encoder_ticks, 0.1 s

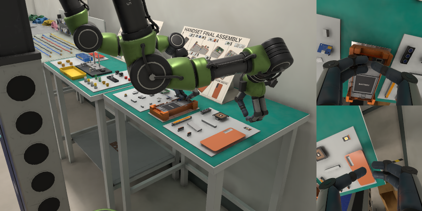R joints 26 7 92 40 -103 87, 484 -338 93, 0 0 -100, -26 -97 0, 10, tips 0 -14 129, 12 13 131, -12 13 131. L joints -20 12 75 38 -71 108, 517 -2 33, 0 0 -100, 11 -99 0, 6, tips 0 12 130, 12 -11 130, -12 -10 130. Torso joints 735. Base. Camera -229 -817 527, 54 73 -43, 80 -60 -2
2340,2123,3093,2509,873,3038,10,0,-14,129,12,13,131,-12,13,131,1825,2182,2903,2478,1239,3279,6,0,12,130,12,-11,130,-12,-10,130,735,0,0,2048

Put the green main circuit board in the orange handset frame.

2340,2123,3093,2509,873,3038,10,0,-14,129,12,13,131,-12,13,131,1825,2179,2913,2477,1234,3284,6,0,12,130,12,-11,130,-12,-10,130,735,0,0,2048
